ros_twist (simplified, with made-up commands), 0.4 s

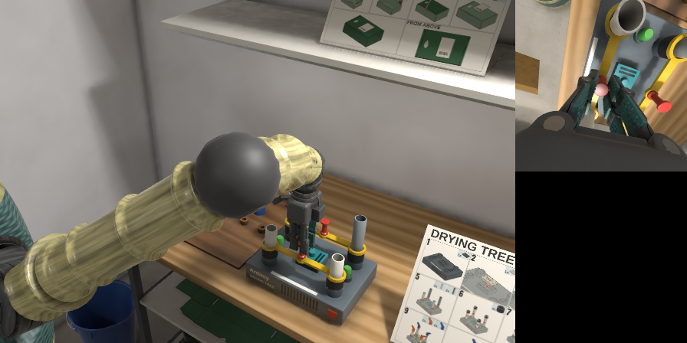R 632 -498 175, 0 -1 -100, 100 0 0, 20. Camera -209 -933 988, 70 47 -54, 56 -83 0

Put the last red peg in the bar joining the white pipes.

twist: {linear: {x: 0.001, y: 0.001, z: -0.025}, angular: {x: 0.00, y: 0.00, z: 0.00}}
gripper: {position: 0.011}
